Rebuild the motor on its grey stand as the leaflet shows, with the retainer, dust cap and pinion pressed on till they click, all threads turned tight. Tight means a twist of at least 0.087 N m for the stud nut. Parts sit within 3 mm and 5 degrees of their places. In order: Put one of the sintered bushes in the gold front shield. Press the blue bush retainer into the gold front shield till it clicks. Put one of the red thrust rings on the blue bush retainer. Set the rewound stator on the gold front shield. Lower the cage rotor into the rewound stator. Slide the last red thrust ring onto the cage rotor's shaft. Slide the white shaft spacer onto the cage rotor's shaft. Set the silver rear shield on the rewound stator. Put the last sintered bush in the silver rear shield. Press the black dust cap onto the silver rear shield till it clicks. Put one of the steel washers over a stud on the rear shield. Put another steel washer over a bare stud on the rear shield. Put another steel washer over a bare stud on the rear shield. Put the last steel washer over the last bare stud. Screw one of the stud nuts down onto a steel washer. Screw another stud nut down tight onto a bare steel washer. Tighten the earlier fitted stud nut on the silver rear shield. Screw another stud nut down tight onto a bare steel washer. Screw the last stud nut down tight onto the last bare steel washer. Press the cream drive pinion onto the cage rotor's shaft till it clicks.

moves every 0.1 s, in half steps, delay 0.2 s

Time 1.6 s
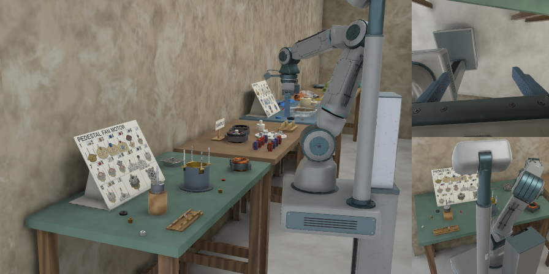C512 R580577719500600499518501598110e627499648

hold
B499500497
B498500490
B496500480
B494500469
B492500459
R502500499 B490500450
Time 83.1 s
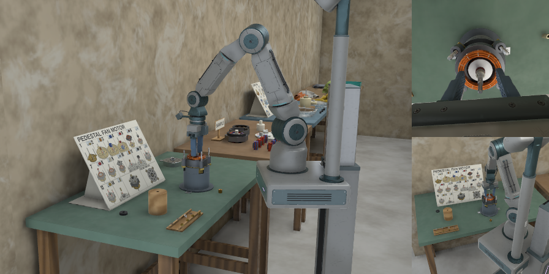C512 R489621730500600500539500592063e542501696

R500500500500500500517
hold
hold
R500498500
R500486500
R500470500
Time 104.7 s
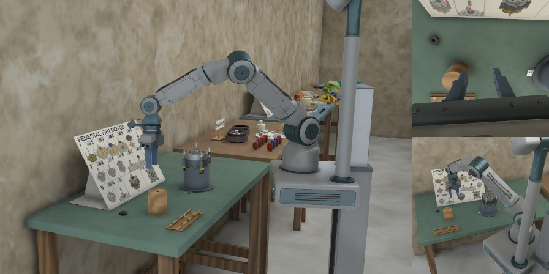C512 R444624673500600500530500595044e524530669

R430570415499496503500
R437574422499496503500
R451572438
R469568462498498501500
R482546483
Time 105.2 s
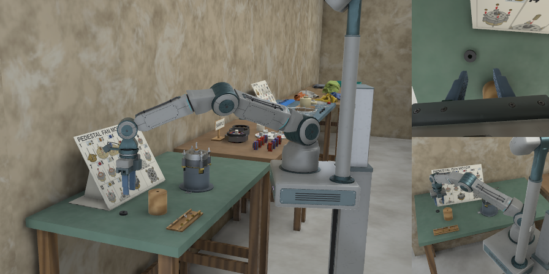C512 R427643652501600501527499596044e510559664

R492520496
hold
hold
hold
R497520503
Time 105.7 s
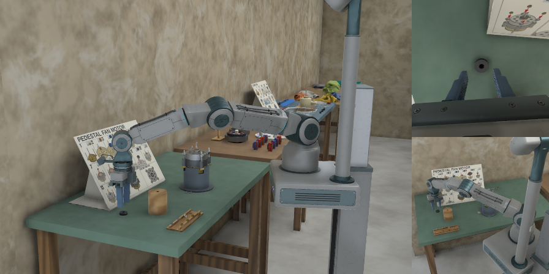C512 R425649650500600500526500596044e508566665

R497538505
R497544505
R499534503
R501520502
hold
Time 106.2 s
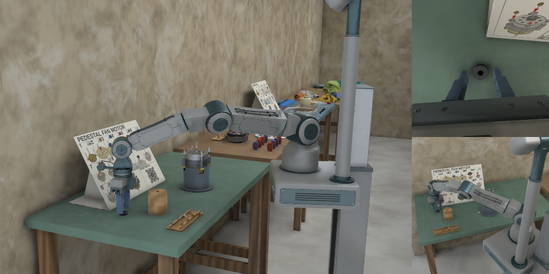C512 R424656650500600500526500596044e507571665

hold
hold
hold
R500500500500500500460
R500500500500500500460
R500500500500500500468
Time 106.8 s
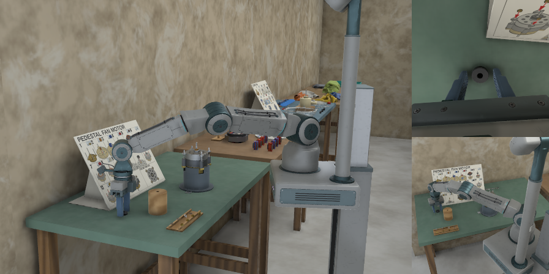C512 R424657650500600500526500596044e507571665

hold
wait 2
R500486500
R501468502
R510444511
R521426527500502500500
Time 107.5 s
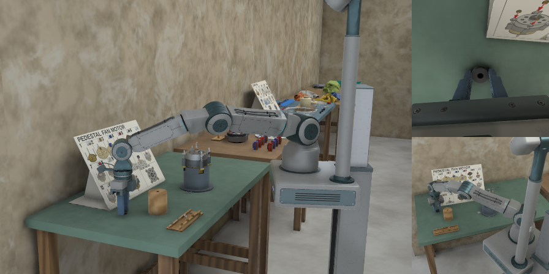C512 R424654650500600500526500596029e507569665

R536416547
R551416566500504500500e547386504
R561424577
R564430582502504499500
R566436586502504499500
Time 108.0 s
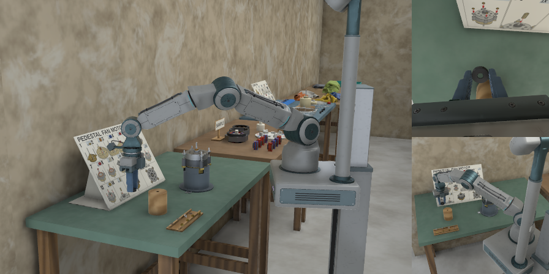C512 R435634663499600499529501596029e517543666

R568442587501504497500
R569446591501504497500
R570448593502504499500
R570450593500504500500
R572452592501504497500
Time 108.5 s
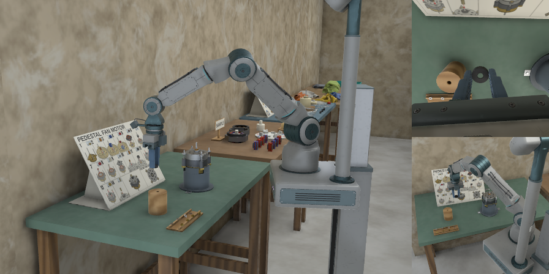C512 R453619686499600500532501595029e531520676

R571454595501506497500e554450537
R571458595e554454537
R573460594500504500500
R573462594502506499500
R569466591
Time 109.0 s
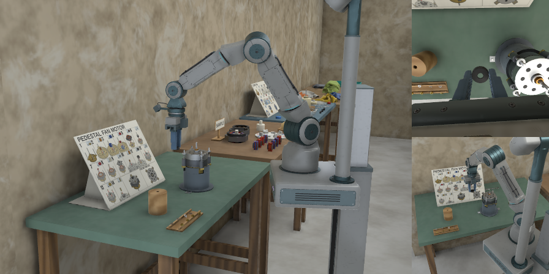C512 R473607710499600499535501593029e546506687

R565470584501504497500
R552480569
R538490551500502500500
R521498525
R507500508
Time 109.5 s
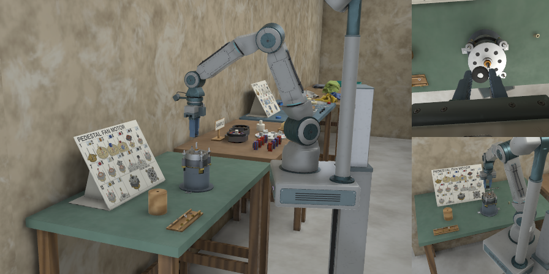C512 R488601729500600500538500592029e558499696

hold
hold
hold
hold
R500518500
R501534502
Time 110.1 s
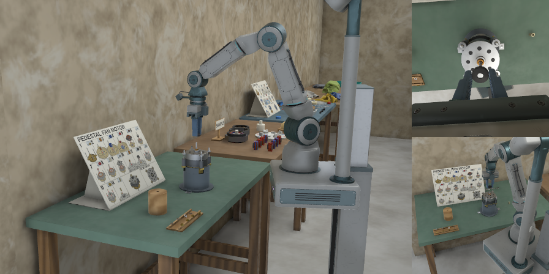C512 R489601730500600500539500592029e558499697

R501534502
R499524503
R500518500
R500522500
R502534499
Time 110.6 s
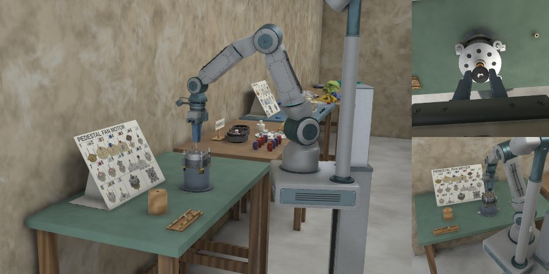C512 R489608731500600500539500592029e554501696

R500544500
R499536498
R500522500
R502512499
R500514500
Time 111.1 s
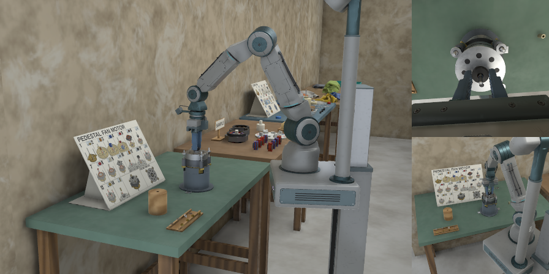C512 R489616730500600500539500592029e549503696

hold
R500514500
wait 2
R500508500
R500502500
R500498500
hold
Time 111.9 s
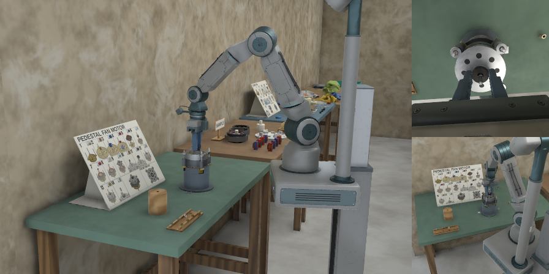C512 R489616730499600500539500592029e549503696

R500496500
hold
hold
hold
R500498500500500500510
R500498500500500500506
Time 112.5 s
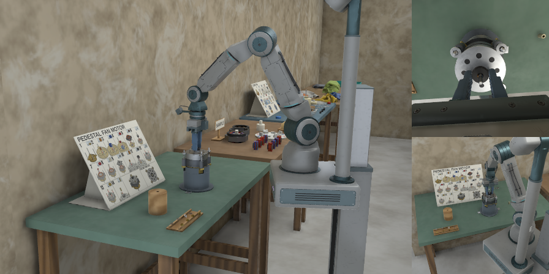C512 R489616730500600500539500592029e549503696

hold
hold
R500492500
R502476499e511494494
R502456499
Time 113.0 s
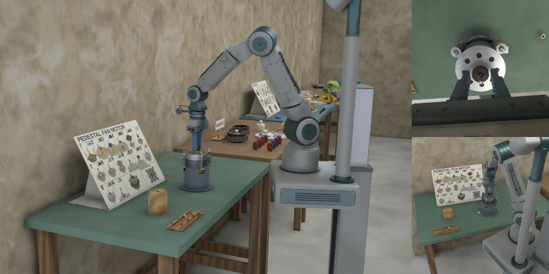C512 R489616730500600500539500592035e550503696

R500440500
R499444477
R499466431
R498496391
R498522379
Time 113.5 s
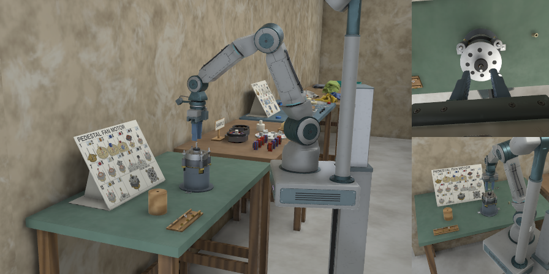C512 R489604727499600500539500592035e558499695

R497540379
R495548382
R497554381
R498556383e478524440
R498560385e477530436
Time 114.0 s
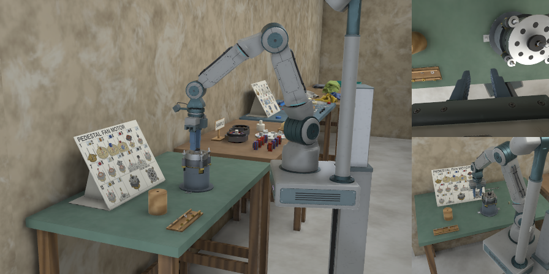C512 R488612696500600501539500592035e557501684

R497564387498500501500e475534437
R498568391
R498572396
R498576402
R498580410
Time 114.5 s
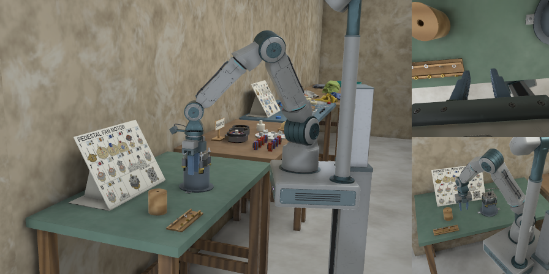C512 R487629666500600500539500592035e550511666

R499576433
R499566458498500501500
R498544480
R500520494
hold
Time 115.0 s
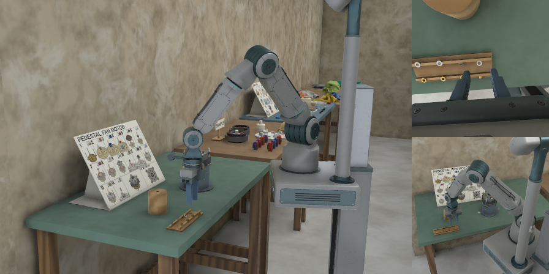C512 R486648648500600500539500592035e543522655

hold
hold
R501510502500500500487
R501520504
R500524506
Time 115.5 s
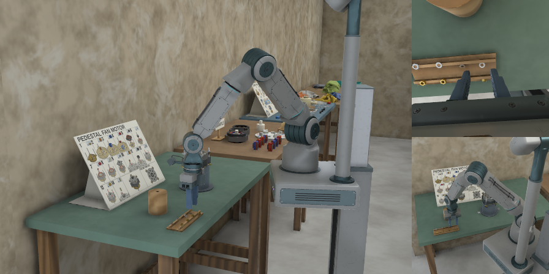C512 R486649648500600500539500592035e542523655

R500522506
R501520504
R500518500
R500514500
R500510500
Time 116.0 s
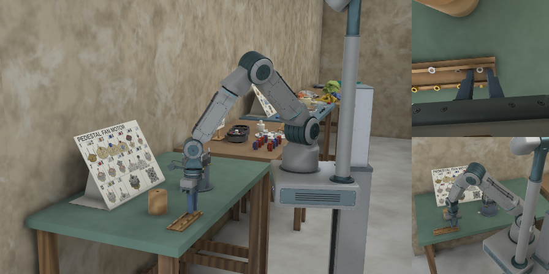C512 R487655649500600500539500592022e539526655

hold
R500504500
hold
hold
R500504500500500500497
R500504500500500500496
